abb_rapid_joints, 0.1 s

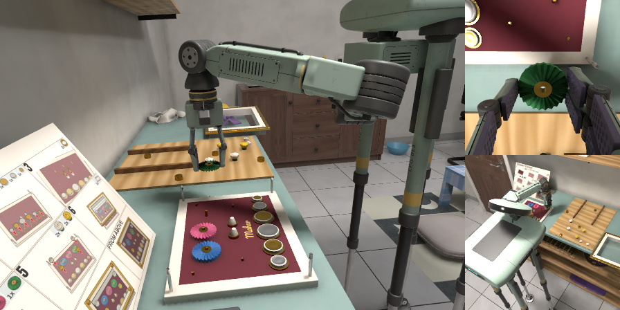R joints -74 105 76 104 -108 -100 57, 668 152 115, 0 -1 -100, 100 -1 0, 52. Torso joints 572. Base. Camera 661 844 383, -7 -93 -35, -99 10 -5
MoveAbsJ [-73.5,104.6,75.8,104.0,-108.3,-99.7,56.6], vmax, fine, tool0;
g_MoveTo 51.9;
Set_torso [571.8];
Set_base [0.0,0.0,0.0];

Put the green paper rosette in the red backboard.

MoveAbsJ [-75.8,104.0,77.0,98.9,-106.2,-100.2,64.3], vmax, fine, tool0;
g_MoveTo 46.2;
Set_base [0.0,-0.1,0.0];
